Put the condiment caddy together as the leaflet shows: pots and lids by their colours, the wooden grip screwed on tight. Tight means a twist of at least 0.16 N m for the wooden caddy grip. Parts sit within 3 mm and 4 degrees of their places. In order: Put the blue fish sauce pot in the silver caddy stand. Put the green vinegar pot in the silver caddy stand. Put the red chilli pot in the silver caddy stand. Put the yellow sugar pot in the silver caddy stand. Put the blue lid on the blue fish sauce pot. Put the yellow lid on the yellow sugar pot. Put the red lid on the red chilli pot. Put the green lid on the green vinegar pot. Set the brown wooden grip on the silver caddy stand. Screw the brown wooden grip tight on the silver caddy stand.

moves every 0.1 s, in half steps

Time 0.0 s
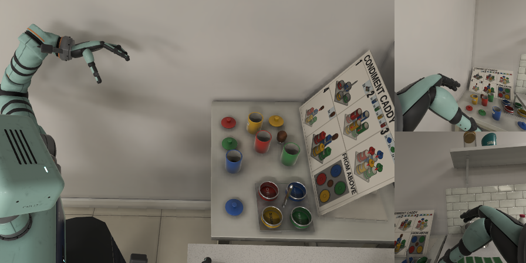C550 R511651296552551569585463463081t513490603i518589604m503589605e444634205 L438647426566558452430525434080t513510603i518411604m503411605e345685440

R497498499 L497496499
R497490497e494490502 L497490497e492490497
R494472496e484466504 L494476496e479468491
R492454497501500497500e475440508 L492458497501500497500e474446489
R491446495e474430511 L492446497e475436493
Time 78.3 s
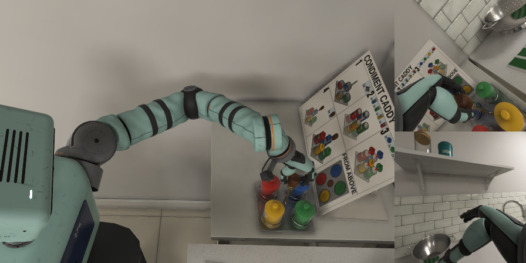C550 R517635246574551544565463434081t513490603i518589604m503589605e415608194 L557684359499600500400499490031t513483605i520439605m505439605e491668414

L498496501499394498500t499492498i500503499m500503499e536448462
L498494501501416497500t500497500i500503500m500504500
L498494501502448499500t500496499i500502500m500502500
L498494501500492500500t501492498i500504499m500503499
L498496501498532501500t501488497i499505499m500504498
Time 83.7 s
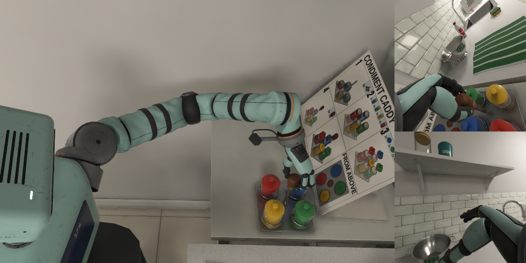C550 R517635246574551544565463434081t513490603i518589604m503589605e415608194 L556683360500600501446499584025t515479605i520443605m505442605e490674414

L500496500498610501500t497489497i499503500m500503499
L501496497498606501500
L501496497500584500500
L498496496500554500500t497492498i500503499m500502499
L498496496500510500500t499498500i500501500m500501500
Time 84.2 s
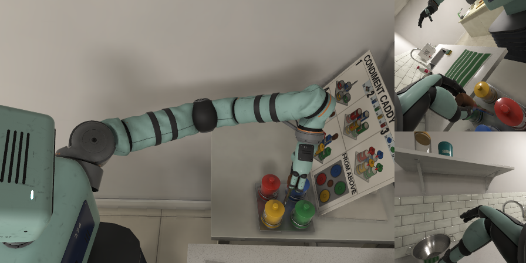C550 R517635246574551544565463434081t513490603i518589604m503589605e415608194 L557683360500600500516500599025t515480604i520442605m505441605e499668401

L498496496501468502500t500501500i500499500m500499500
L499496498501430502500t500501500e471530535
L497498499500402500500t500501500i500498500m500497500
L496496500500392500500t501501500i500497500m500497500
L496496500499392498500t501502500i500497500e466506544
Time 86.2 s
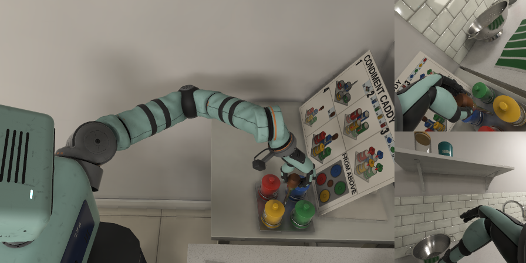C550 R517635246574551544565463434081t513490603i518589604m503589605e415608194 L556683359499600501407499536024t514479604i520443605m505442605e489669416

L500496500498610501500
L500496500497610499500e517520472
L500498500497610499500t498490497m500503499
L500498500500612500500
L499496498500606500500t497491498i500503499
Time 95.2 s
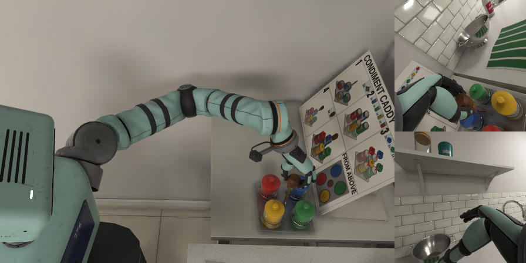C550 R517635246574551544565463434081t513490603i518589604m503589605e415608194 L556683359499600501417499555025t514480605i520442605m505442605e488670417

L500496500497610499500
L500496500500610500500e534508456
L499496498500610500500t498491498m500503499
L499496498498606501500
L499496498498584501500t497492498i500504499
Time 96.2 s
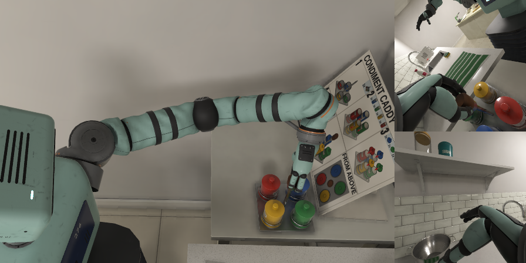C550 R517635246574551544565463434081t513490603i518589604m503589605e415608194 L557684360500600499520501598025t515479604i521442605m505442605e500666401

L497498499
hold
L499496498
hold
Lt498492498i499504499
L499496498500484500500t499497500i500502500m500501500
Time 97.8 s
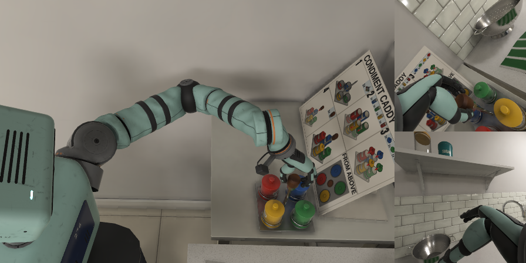C550 R517635246574551544565463434081t513490603i518589604m503589605e415608194 L557684359500600500400500505033t513483604i521438605m505438605e490664416

L497496499500392500500
L497494499502412499500t500496499i500501499m500501499
L498494501502440499500t501493498i500502499m500502498
L498494501500482500500t501490498i499504499m500504498
L498496501500524500500
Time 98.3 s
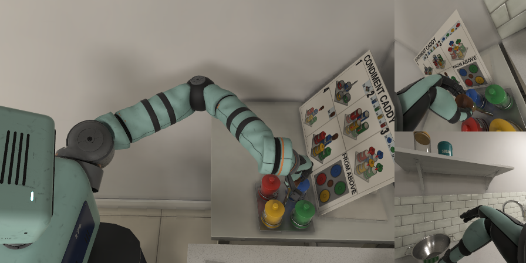C550 R517635246574551544565463434081t513490603i518589604m503589605e415608194 L557683359500600500418500443026t513480604i520442605m505440605e497653408

L496498502501564502500t501490498m500505499e480548530
L497498503501594502500i500504499
L499498503500606500500i500505499
L499496503497610499500t499490498
L499496503497610499500e481544512
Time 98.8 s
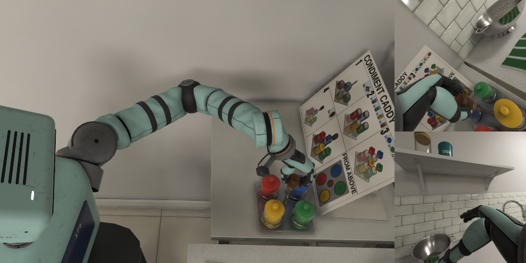C550 R517635246574551544565463434081t513490603i518589604m503589605e415608194 L556683359499600500403499523025t514479604i520443605m505441605e489666417

L500498500499610498500
L500498500498610501500
L500498500498610501500
L502498499498610501500e542502444
L502496499498608501500t497489497i499503499
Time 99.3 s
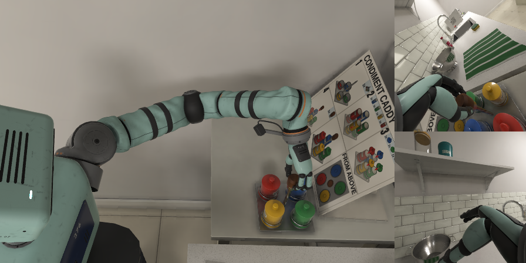C550 R517635246574551544565463434081t513490603i518589604m503589605e415608194 L556683360500600500470500596025t515480605i520443605m505442605e493671410

L501496497500588500500
L500496496500560500500t497491498m500503499
L498496496500520500500t499496500i500502500m500501500
L499496498500478500500t500501500i501500500m500499500
L499496498500436500500t500501500i500499500
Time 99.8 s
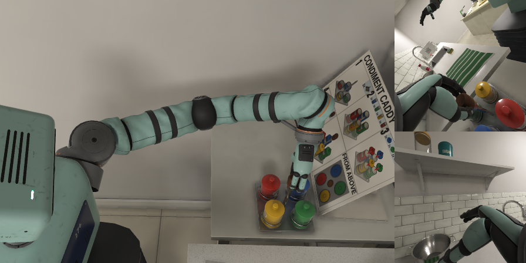C550 R517635246574551544565463434081t513490603i518589604m503589605e415608194 L557683360500600500507500600027t515481605i521442605m505442605e498667404

L497496499501406502500t500501500i500498500m500498500
L496496500500394500500t501501500i500497500m500497500e457518554
L496496500499390498500t501502500i500497500m500497500
L495496498499392498500
L497498497499392498500e490476517
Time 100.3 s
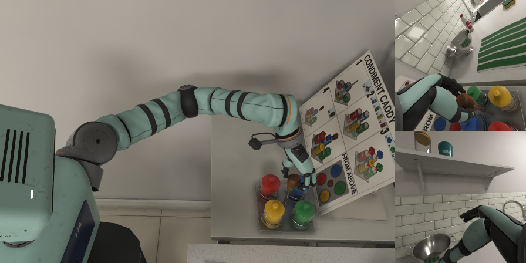C550 R517635246574551544565463434081t513490603i518589604m503589605e415608194 L557683359500600501422499562033t515484605i521438605m505438605e488669417

L499498498499392498500t499501499m500499500
L499496498498390501500t497497499i499501500m500501500
L497496499498390501500t498494499i499504500m500504500
L498496501500392500500t498496500
L498494501502412499500t500499500i500501500m500501500
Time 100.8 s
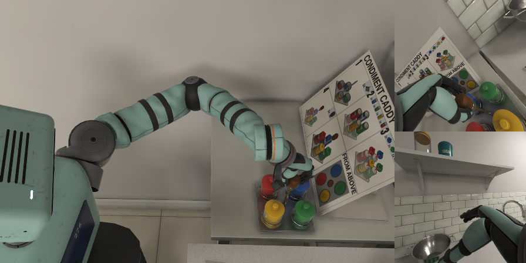C550 R517635246574551544565463434081t513490603i518589604m503589605e415608194 L557684359499600499407499464028t513481604i520441605m505440605e494657412

L498494501502440499500t500498500
L498494501502482499500t501493499i500502500m500502499
L498496501502524499500t501490498i500504499m500504499e495524509
L496498502501564502500
L496498502499592503500t500490498i499504499m500506499
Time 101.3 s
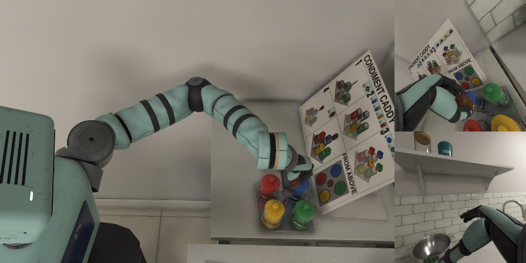C550 R517635246574551544565463434081t513490603i518589604m503589605e415608194 L557683359499600500407500463025t514479604i520442605m505440605e494658411

L499498503498606501500t499491498
L499498503499610498500
L499496503499610498500e482546514
L501496502498610501500t498491498i500503500
L501498502498610501500
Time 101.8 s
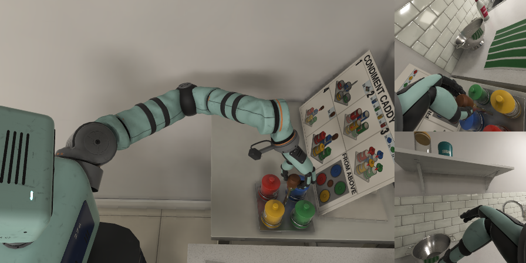C550 R517635246574551544565463434081t513490603i518589604m503589605e415608194 L556683359499600501420499560025t515479604i519443605m505441605e489669417

L501498502497610499500
L502496499497610499500t496490497
L502498499498610501500
L502498499500590500500
L501496497500562500500t496492498m500503499
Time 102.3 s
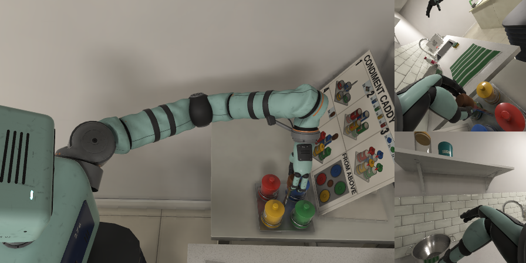C550 R517635246574551544565463434081t513490603i518589604m503589605e415608194 L556683360500600500505500600025t515479604i520442605m505442605e498667405

L501496497500518500500t498497500i500501500m500501500
L501496497500476500500t500501500i500499500m500499500e492514507
L499496498500438500500
L497496499500408500500t500501500i500498500m500498500
L496496500500394500500t500501500i500498500m500497500
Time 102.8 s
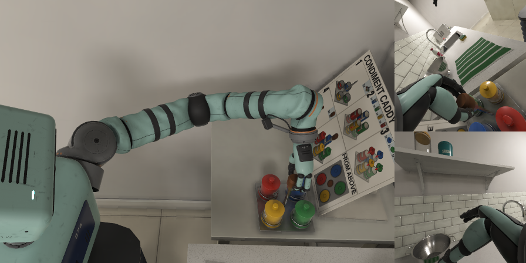C550 R517635246574551544565463434081t513490603i518589604m503589605e415608194 L557683359500600501473499596029t515483604i520441605m505441605e494670410

L496496500499390498500t501501500i500497500m500497500e463504547
L496496500499390498500
L497496497499392498500t500501500i500498500m500498500
L498496496500392500500t499501500m500499500
L499498498498390501500t497498500i500502500m500502500e522466480
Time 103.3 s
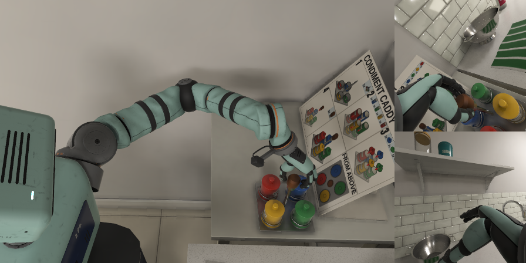C550 R517635246574551544565463434081t513490603i518589604m503589605e415608194 L557683359499600501403499525034t515484604i520438605m505437605e489664418

L498496501499390498500t498495500i500505500m500505500
L498496501499392498500m500505500
L497496499500412500500i500502500m500501500
L497494499502440499500t500494499i499502499m500502499
L498494501502468499500t501489498i499504499m500504498
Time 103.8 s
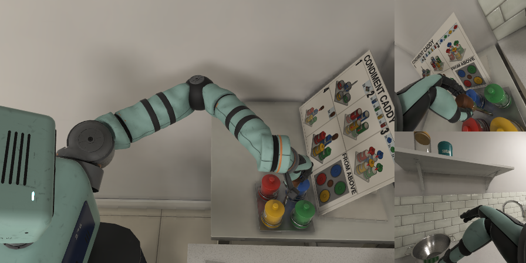C550 R517635246574551544565463434081t513490603i518589604m503589605e415608194 L557683359500600500418500443027t513480605i520442605m505440605e497653408

L498496501500488500500t501490498
Lt502489497i500505499m500506498
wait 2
Li499505499
hold
L496496502
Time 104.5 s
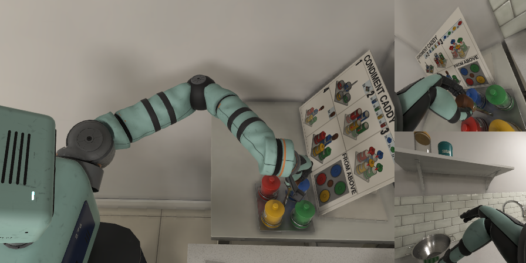C550 R517635246574551544565463434081t513490603i518589604m503589605e415608194 L557683359500600500421500439025t513480604i520443605m505441605e497652407

hold
hold
L496496502500518500500
L496496502500542500500
L496498502500572500500
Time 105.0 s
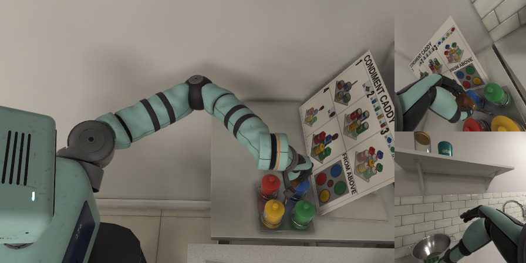C550 R517635246574551544565463434081t513490603i518589604m503589605e415608194 L557683359500600500409500458025t514479604i520442605m505441605e495654410

L498498501500596500500e465558542
L498496501500608500500
L498496501500610500500
L498498501498610501500
L498496501498610501500t498490498m500505499e501538491
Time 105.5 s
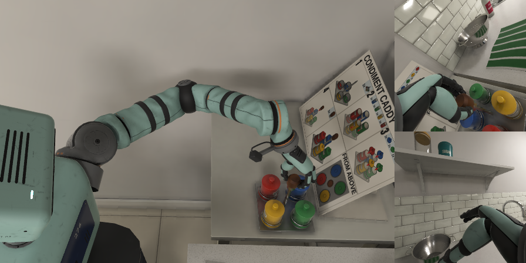C550 R517635246574551544565463434081t513490603i518589604m503589605e415608194 L556683359499600501417499555025t515479604i520442605m505441605e488667418

L500496500497610499500
L500496500497610499500
L500496500498610501500
L499498498500606500500
L499496498500584500500
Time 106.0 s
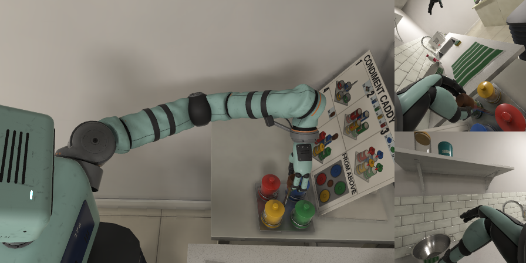C550 R517635246574551544565463434081t513490603i518589604m503589605e415608194 L557684360500600500501500600025t515480604i520443605m505442605e496668407

L499496498500554500500t498492498i499504499m500503499
L499496498500510500500t499497500i500501500m500501500
L499496498503468501500t500501500i500499500m500499500
L498496501503430501500t500501500i500498500m500498500e471528540
L498498501500402500500t500501500i500498500m500497500
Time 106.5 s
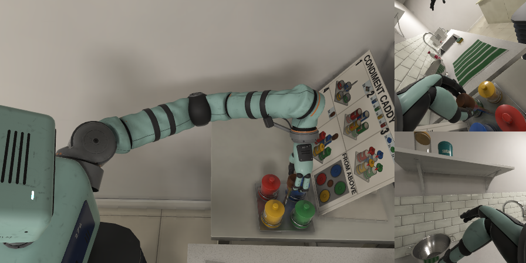C550 R517635246574551544565463434081t513490603i518589604m503589605e415608194 L557684360500600501479499598029t514482605i520441605m505440605e496668408

L497496499500392500500t500502500i500498500m500497500
L496496500499392498500t500502500i500497500
L495496498499392498500i500498500e476484531
L497498497498392501500t498496500i500504500m500503500
L499498498500390500500t498496500i500502500m500501500
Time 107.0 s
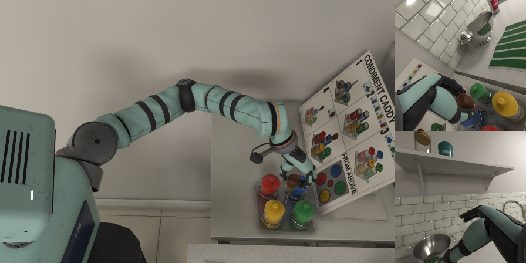C550 R517635246574551544565463434081t513490603i518589604m503589605e415608194 L557684359499600500405499532030t514482605i520440605m505439605e488666418

L499496498499394498500t499492498i499504499m500503499
L498494501499418498500t500499500i500501500m500501500
L498494501499448498500t501495499i500503500m500502500
L498496501500490500500t501491498i500504499m500503499
L498498501501532502500t501488498i499505499m500505499e492522507
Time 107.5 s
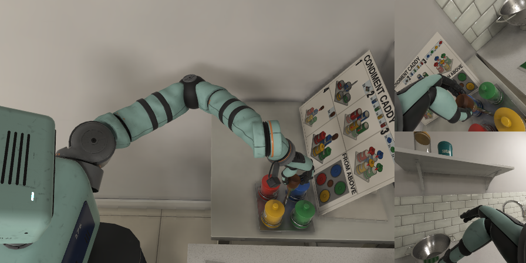C550 R517635246574551544565463434081t513490603i518589604m503589605e415608194 L557683359500600500401500486026t513480604i520443605m505441605e492659415

L498498501501570502500t501491498m500504499
L498498501500596500500t500492498i499503499m500503499
L499498503499608498500t500491498
L499498503499610498500t500490498i500504499m500504499
L500496500498610501500t498490498i500505499e519528473
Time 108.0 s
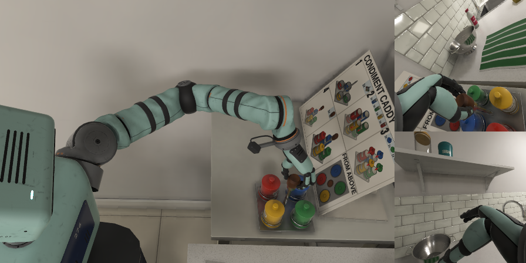C550 R517635246574551544565463434081t513490603i518589604m503589605e415608194 L556684360500600501429499571025t516479604i520442605m505441605e488667418

L500496500498610501500
L500498500498612501500t495490498
L499496498500608500500
L499496498499584498500
L499496498500558500500
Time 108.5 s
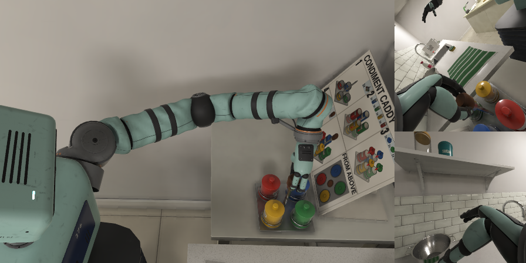C550 R517635246574551544565463434081t513490603i518589604m503589605e415608194 L557684360500600500512500599025t514480605i520442605m505442605e498666405

L497494497500530500500
L495494498500510500500
Lt497491498m500501500
Li499505499
Lt498492498
Lt498493498i499504499
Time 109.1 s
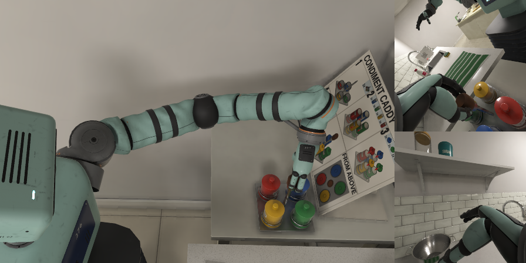C550 R517635246574551544565463434081t513490603i518589604m503589605e415608194 L557684360500600500520500598026t512480605i520442605m505442605e500664402

L497496499500498500500t499496499i500502499m500501499
L497496499500492500500t500499500i501500500m500501500
L497496499500488500500t500501500i500499500m500499500
L497496499500486500500t500501500i500498500m500498500
L497496499500468500500t500502500i500497500m500497500
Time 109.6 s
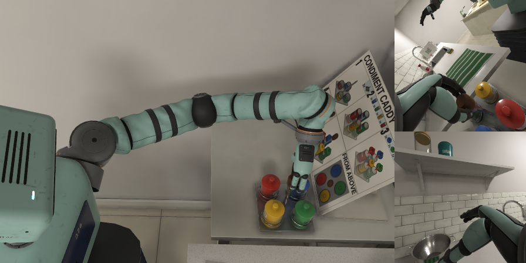C550 R517635246574551544565463434081t513490603i518589604m503589605e415608194 L557683359500600500509500600030t512483605i520440605m505441605e498665404

L498496501502434499500t500502500i500497500m500496500
L498498501500412500500t501504500i500496500m500496500e462524550
L496498502499406498500t501503500
L496496500499426498500t501493500i500504500m500505500
L497498499497466499500t500493500i500504500m500505500
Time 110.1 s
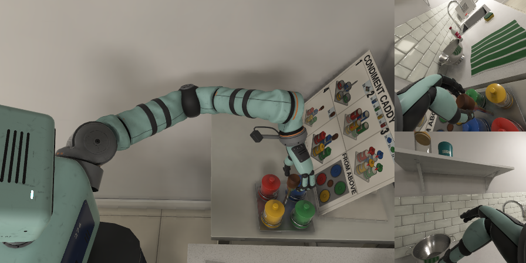C550 R517635246574551544565463434081t513490603i518589604m503589605e415608194 L557683359500600500442500581031t513483605i520439605m505439605e490668416

Li500504500m500505500
L500498500500500500500t500499499i500504500m500505500
Li500504500m500505500
Li500504500m501500500
L497496499500508500500t500493499i499501500m500502499
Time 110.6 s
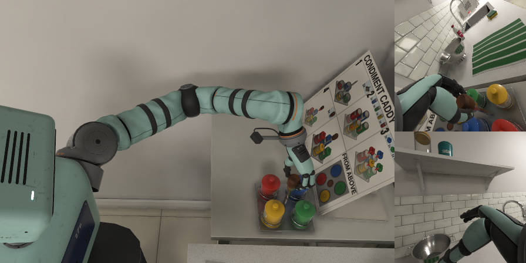C550 R517635246574551544565463434081t513490603i518589604m503589605e415608194 L557684359500600500442500581027t513483604i521443605m505443605e489668416

L496496500500524500500t501481495i499506498m500507497
L498496501500534500500t502470490i498512496m499513494
L500496500500536500500t502469489i498514496m499515494
L497496499500536500500i498514496
L497496497500538500500i498515495
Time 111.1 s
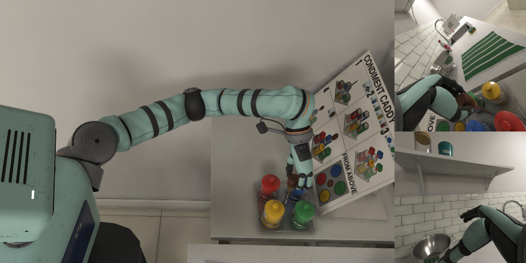C550 R517635246574551544565463434081t513490603i518589604m503589605e415608194 L557684360500600500470500595023t517479604i520443605m504445605e492669412

L497496497500538500500t498471489
L497496497500536500500
L497496497500536500500
L497496499499538498500t495471488
L497496499500538500500
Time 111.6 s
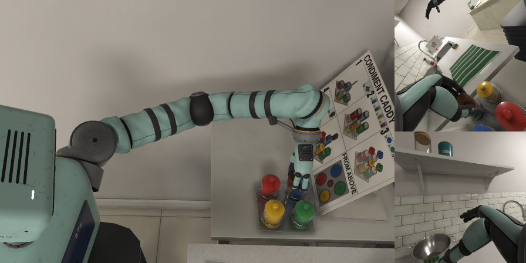C550 R517635246574551544565463434081t513490603i518589604m503589605e415608194 L557684359500600499504501600022t519479604i520443605m503445605e497666406

L497496499502538499500t492471488
L497496499502528499500
L497496499500514500500t490472488
hold
hold
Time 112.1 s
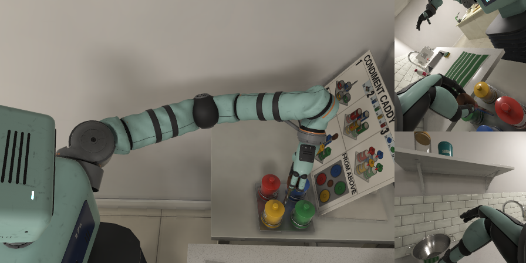C550 R517635246574551544565463434081t513490603i518589604m503589605e415608194 L557684359500600499520501598022t520478604i520443605m503445605e500664402

L497496499502498499500t495479493i499511497m501510496
L497496499502494499500t496493498i500504499m501503499
L497496499500492500500t500501500i500499500m500499500
L497496499500492500500t500501500
L497496499500492500500t500501500i499498500m500498500
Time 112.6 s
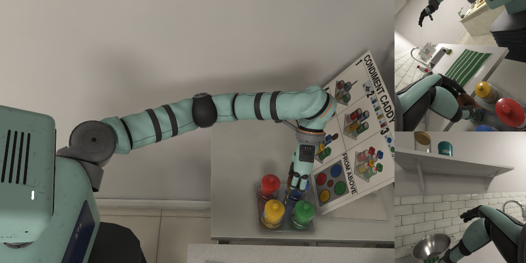C550 R517635246574551544565463434081t513490603i518589604m503589605e415608194 L557683359500600500514500599026t520482604i520442605m503444605e499665403

L498492501500492500500t500501500i500498500m500498500
L496466502t498504500i500494500m500494500
L496438500500496500500t495511500i500489500m501489500
L487426499500488494500t495513500i500487500m501486500
L477428501500478489500t495509500i500491500m502489500
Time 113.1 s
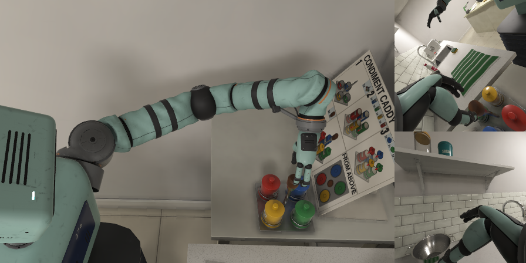C550 R517635246574551544565463434081t513490603i518589604m503589605e415608194 L556671359503600500504499600050t516492605i520429605m504431605e498659405

L468444502501472487500e475496538
L467462503500470485500t498501500
L468472502500468485500
L472478501501470487500t499500500
L481486501501482491500
